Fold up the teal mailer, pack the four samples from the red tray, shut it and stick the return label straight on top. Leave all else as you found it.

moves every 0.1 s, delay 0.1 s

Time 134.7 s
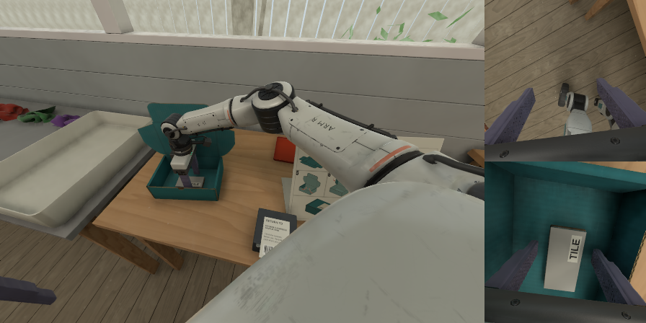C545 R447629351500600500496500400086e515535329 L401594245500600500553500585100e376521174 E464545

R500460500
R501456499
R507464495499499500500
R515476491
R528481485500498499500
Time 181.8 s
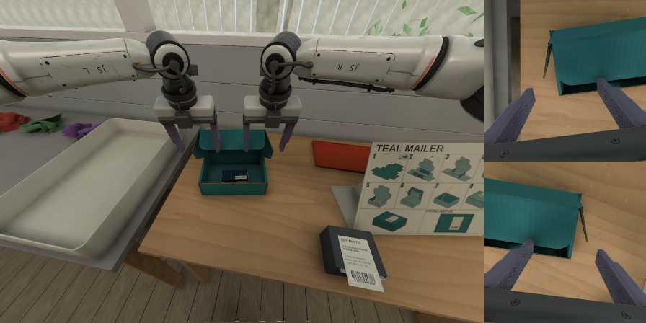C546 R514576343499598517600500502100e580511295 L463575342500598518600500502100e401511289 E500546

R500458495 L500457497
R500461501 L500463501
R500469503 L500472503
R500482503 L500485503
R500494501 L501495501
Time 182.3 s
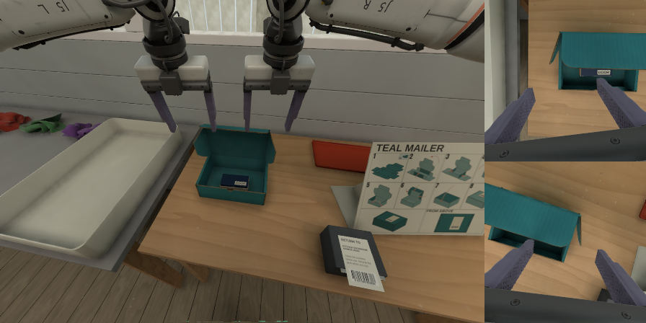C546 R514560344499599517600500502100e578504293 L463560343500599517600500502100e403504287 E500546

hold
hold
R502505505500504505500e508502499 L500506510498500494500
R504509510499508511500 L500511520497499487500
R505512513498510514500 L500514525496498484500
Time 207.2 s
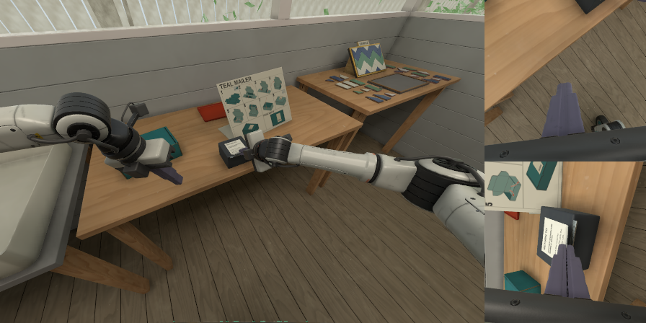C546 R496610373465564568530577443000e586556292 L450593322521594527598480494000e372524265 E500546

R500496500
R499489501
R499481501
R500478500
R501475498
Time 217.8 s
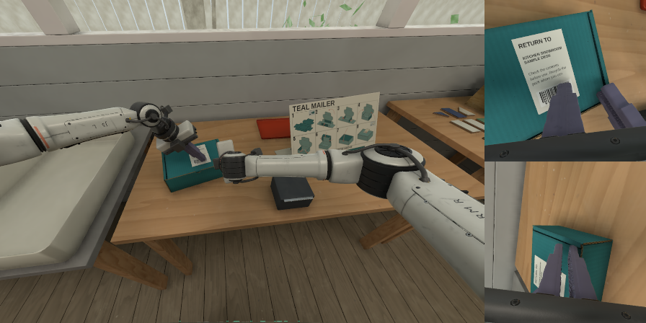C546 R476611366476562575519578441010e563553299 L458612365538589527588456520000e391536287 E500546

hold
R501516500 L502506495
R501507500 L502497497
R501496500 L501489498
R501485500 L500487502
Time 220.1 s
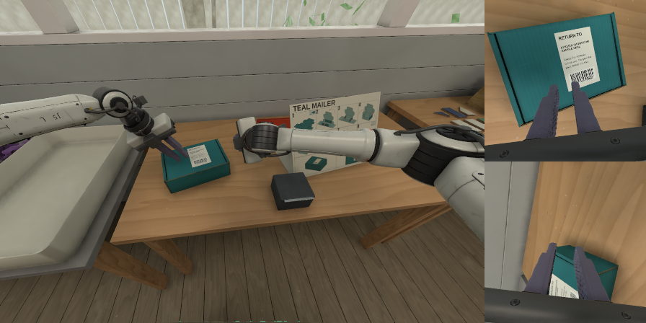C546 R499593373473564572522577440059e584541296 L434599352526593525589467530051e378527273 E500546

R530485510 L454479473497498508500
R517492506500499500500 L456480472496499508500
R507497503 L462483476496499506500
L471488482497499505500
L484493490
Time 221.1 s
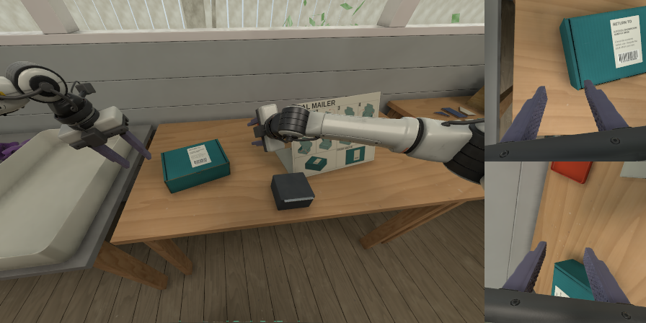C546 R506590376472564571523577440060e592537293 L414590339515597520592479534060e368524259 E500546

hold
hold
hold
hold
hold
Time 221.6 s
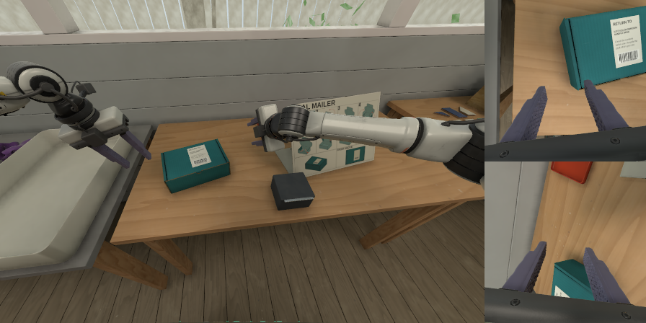C546 R506590376472564571523577440060e592537293 L414590339515597520592479534060e368524259 E500546

done
